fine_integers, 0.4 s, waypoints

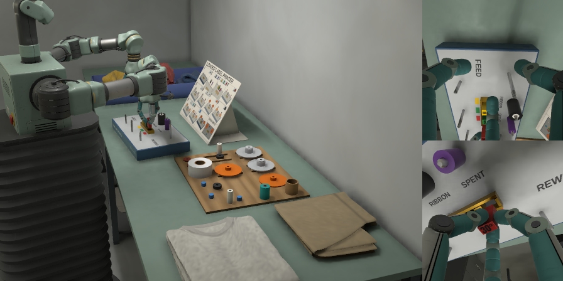R 494 138 111, -2 6 -100, -90 -43 0, 10, tips 0 -15 146, 9 6 146, -12 7 147. L 531 376 164, 0 0 -100, 89 45 0, 61, tips 0 39 146, 33 -19 147, -33 -19 147. Base. Camera -253 -1711 866, 45 80 -40, 87 -49 0
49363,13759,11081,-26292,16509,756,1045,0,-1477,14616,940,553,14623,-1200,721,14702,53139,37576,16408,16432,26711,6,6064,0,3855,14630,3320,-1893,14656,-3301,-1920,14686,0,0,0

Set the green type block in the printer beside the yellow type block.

49538,13692,9738,-26623,16572,911,0,0,-756,14305,761,431,14505,-501,-85,14187,53137,37586,16413,16427,26710,-1,6074,0,3864,14628,3334,-1891,14650,-3307,-1935,14679,0,1,-2
